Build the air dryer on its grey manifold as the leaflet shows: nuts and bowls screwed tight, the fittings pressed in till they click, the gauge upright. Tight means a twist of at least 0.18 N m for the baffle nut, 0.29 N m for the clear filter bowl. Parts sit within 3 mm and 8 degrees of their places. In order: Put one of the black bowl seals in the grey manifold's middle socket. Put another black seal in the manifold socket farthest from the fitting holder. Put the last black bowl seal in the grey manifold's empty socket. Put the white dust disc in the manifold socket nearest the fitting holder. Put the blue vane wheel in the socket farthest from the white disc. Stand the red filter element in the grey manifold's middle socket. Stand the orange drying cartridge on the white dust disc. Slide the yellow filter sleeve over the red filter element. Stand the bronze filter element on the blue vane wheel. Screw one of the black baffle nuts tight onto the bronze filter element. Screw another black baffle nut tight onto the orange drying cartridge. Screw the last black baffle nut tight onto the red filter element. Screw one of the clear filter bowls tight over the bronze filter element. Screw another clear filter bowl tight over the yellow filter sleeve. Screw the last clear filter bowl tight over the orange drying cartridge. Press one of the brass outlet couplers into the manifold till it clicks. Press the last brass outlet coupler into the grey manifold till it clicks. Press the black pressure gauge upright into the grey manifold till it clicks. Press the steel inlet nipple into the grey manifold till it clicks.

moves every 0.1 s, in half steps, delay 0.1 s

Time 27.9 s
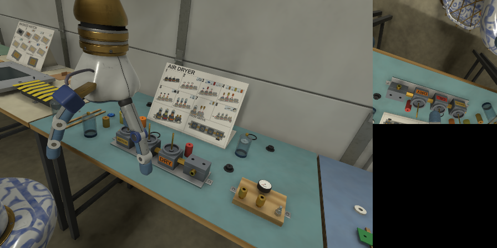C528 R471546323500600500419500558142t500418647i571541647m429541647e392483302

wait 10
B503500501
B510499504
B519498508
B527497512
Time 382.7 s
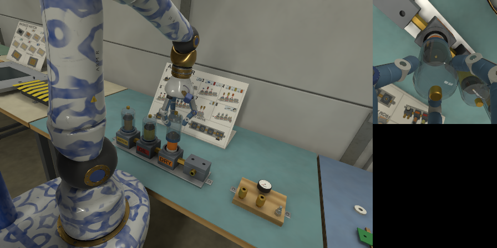C528 R497575402500600499403500523044t500471646i527515646m474515646e456482339

R500546500
R501534498
R501518498
hold
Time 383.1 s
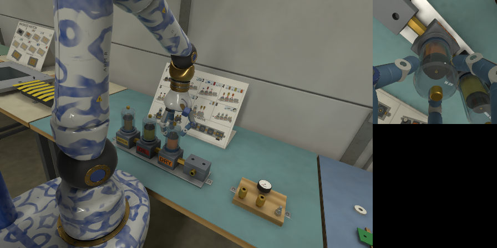C528 R497584402500600499403500523044t500471646i527516646m474515646e459482342

R502504501
hold
R502504501500508500500
R502504501500544500500
R502504499500582500500
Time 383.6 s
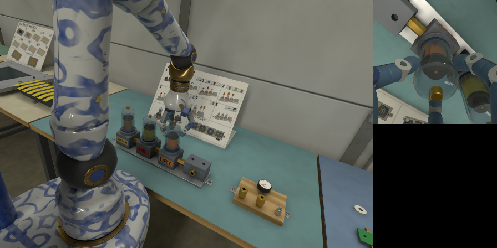C528 R497584402500600500405500530044t500471646i527515646m474516646e459482342

R502506499500600500500
R501506498500604500500
R501506498500604500500
R501506498500606500500i475488489
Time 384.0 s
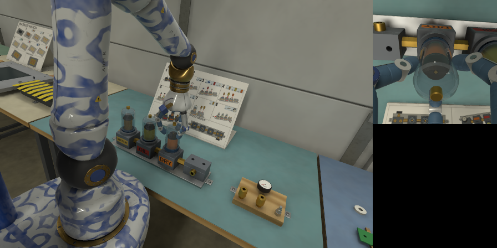C528 R497585401500600500450500587044t500471646i527515646m474516646e459482342

R501506498500606500500
R501506498500604500500
R501506498500604500500
R498506499499604502500
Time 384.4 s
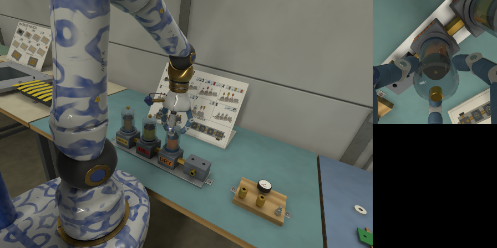C528 R497585401501600501527499596044t500471646i527515646m474516646e458482341

R498506499499604502500
R498506499500604500500
R498506499500604500500
R498506499499604502500
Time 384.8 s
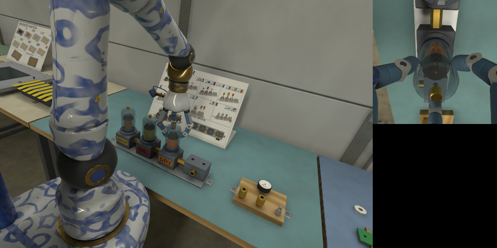C528 R497585401501600501588499548044t500471646i527515646m474516646e458482341

R499506502499604502500
R499506502500604500500
R498506501500604500500
R499506502500604500500
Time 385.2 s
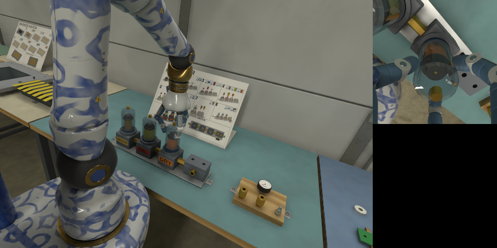C528 R496585402501600500596499471044t500471646i527515646m474515646e458482341

R499504502500602500500
R499504502500604500500
R499506502499604502500
R501504502499604502500
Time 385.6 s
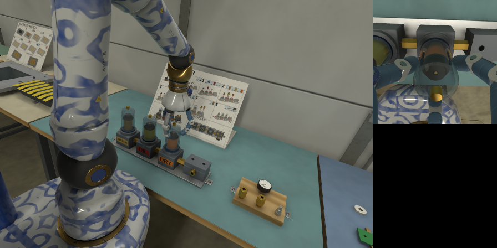C528 R497585402501600500547499412044t500471646i527516646m474516646e459482342

R501504502500604500500
R501504502500598500500
R501504502500562500500
hold
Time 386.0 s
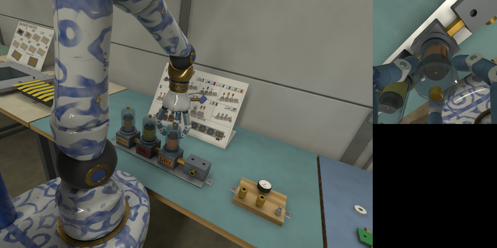C528 R497585402500600500477500403044t500471646i527516646m474516646e459482342

R499504502
hold
Rt500513495i481491492m518489492
Rt500504499i493497498m506496498
Rt500499500i500500501m499500500
Ri501500500m499500500
Rt500498500i501500500m499500500
Rt500497500i501501500m499501500
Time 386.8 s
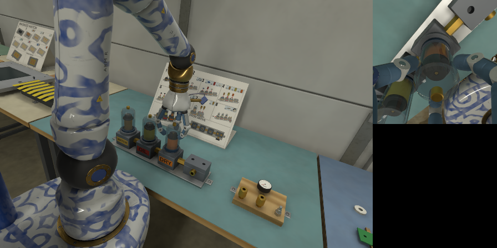C528 R497585402500600499474500404048t500470646i529517647m472517646e459482342

Rt500493500i504502500m495503500
Ri505503500m494503500
Rt500495500
Rt500497501i502501500
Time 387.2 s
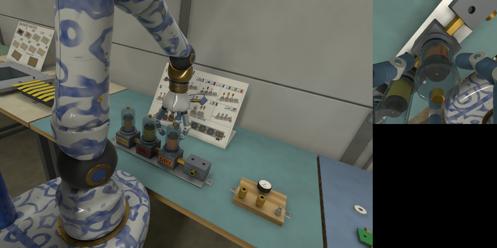C528 R497585402500600499473500404057t500464646i532519646m469519646e459482342

R500500500500494500500
R500500500500456500500
R501500498500414500500
R499500498500396500500
